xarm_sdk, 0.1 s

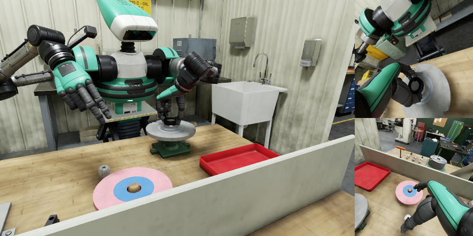R 512 -257 207, 5 42 -91, 99 -10 1, 96, tips 15 -12 123, 24 105 124, 6 106 125, -10 40 67, -22 39 59. L 449 -5 118, 0 -1 -100, 95 30 -1, 43, tips 15 -18 124, 24 -75 125, 6 -77 124, -10 -40 62, -21 -39 56. Base. Camera 1045 -377 365, -79 52 -33, 55 84 2
right.set_servo_cartesian([512.0, -256.8, 206.6, 179.4, -25.0, 84.3])
right.set_gripper_position(850)
right.move_thumb(15.1, -12.3, 123.0)
right.move_index(23.7, 105.4, 124.3)
right.move_middle(6.1, 106.3, 125.3)
right.move_ring(-10.2, 39.8, 66.5)
right.move_little(-21.7, 38.8, 59.4)
left.set_servo_cartesian([449.3, -4.7, 118.3, -179.7, 0.5, 107.8])
left.set_gripper_position(381)
left.move_thumb(15.4, -18.0, 124.1)
left.move_index(23.7, -75.5, 125.0)
left.move_middle(5.8, -76.6, 124.4)
left.move_ring(-9.8, -40.0, 62.4)
left.move_little(-20.9, -39.1, 56.2)
base.move(0.0, 0.0, 0.0)

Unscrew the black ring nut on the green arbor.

right.set_servo_cartesian([511.5, -256.7, 206.9, 179.3, -25.0, 84.3])
right.move_thumb(14.9, -12.0, 123.1)
right.move_index(23.1, 105.6, 124.3)
right.move_middle(5.9, 106.3, 125.3)
right.move_ring(-10.4, 39.9, 67.0)
right.move_little(-21.5, 38.8, 59.2)
left.set_servo_cartesian([447.5, -5.2, 119.1, -179.7, 0.4, 112.3])
left.set_gripper_position(246)
left.move_thumb(17.4, -50.0, 115.1)
left.move_index(22.3, -59.9, 122.0)
left.move_middle(5.8, -59.9, 119.5)
left.move_ring(-9.8, -40.0, 59.4)
left.move_little(-20.1, -39.1, 54.3)
